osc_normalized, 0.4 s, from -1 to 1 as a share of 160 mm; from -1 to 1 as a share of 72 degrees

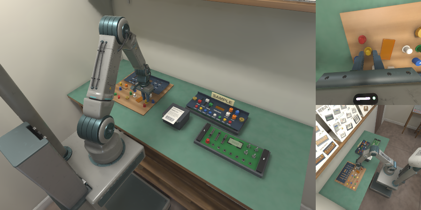R 493 134 41, -1 1 -100, 2 100 0, 23. Base. Camera -137 -483 820, 56 46 -69, 59 -81 -6

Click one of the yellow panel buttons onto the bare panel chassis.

[0.000, -0.004, -0.080, 0.000, 0.000, 0.000, 0.59, 0.000, 0.000, 0.000]
